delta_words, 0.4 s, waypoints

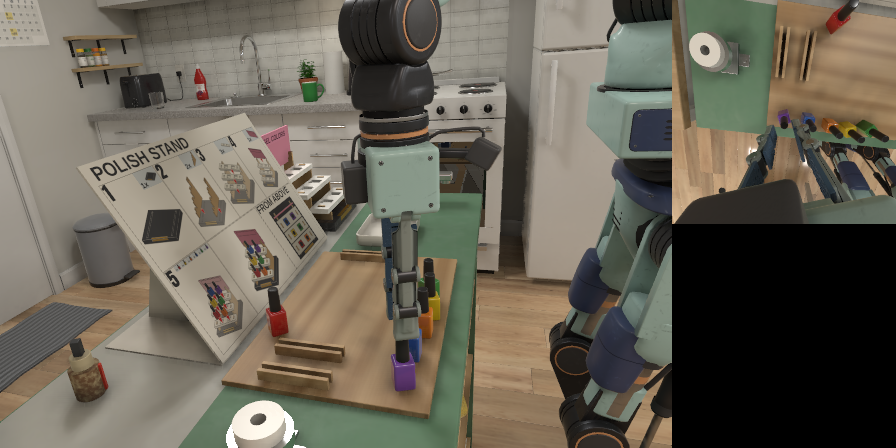R 48 269 437, 0 100 0, -8 0 100, 29. Base. Camera 376, -3 35 93, 100 8 0

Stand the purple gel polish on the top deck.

R left 2 down 37 tipaway 0 B500500500
